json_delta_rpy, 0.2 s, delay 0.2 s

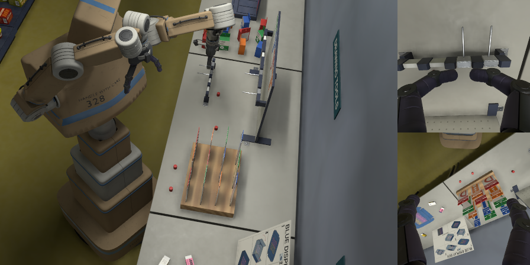R 253 49 538, 9 0 -100, 0 100 0, 126, tips 0 -74 146, 0 74 147. L 101 585 114, 0 0 -100, -59 81 0, 15, tips 0 16 130, 0 -16 131. Base. Camera 1072 -618 1729, -37 45 -82, 70 71 7

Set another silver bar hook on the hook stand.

{"left": {"position": {"x": -2.7, "y": -2.1, "z": -23.3}}}
